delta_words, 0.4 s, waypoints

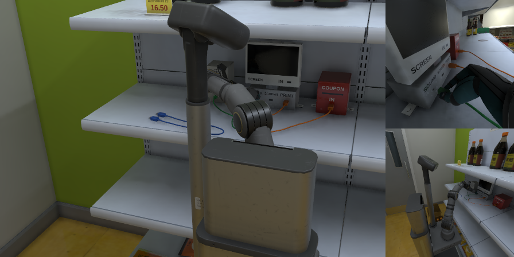R 189 555 1422, 30 64 71, 92 1 -40, 3, tips 14 28 104, 13 48 106, 6 38 52. Base. Camera 593, -2 42 91, 100 4 0

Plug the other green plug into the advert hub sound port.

R left 2 down 2 close 3t501514495i502485495m500500500 B500500500
